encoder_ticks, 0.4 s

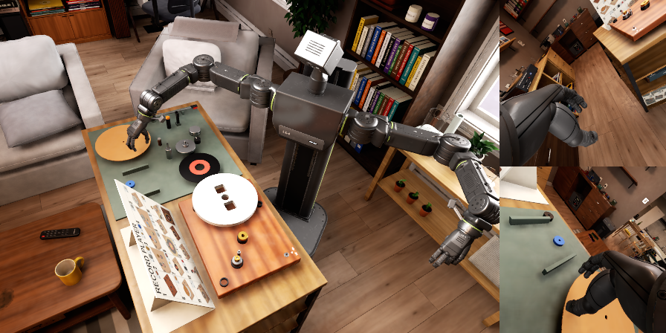R joints 90 104 -96 94 83 -48 10, 403 -606 91, -1 0 -100, 96 -29 -1, 50, tips 13 7 105, 20 70 105, 5 70 105, -8 33 56, -18 33 50. L joints 83 101 -76 88 112 -67 -37, 401 566 176, 0 0 -100, -94 35 0, 43, tips 12 -12 104, 20 -67 105, 5 -67 105, -8 -34 56, -18 -33 50. Torso joints 642. Base. Camera 1131 220 1067, -63 -27 -73, -45 89 6
3070,3226,958,3122,2995,1503,2166,50,13,7,105,20,70,105,5,70,105,-8,33,56,-18,33,50,2996,3200,1185,3047,3325,1288,1632,43,12,-12,104,20,-67,105,5,-67,105,-8,-34,56,-18,-33,50,642,0,0,2048

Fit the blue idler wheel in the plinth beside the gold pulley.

3048,2986,934,2886,3224,1542,1840,49,13,8,105,20,70,105,5,70,104,-8,33,55,-17,33,50,2994,3201,1179,3048,3327,1295,1629,43,12,-12,104,20,-67,105,5,-67,105,-8,-34,56,-17,-33,50,646,0,0,2048
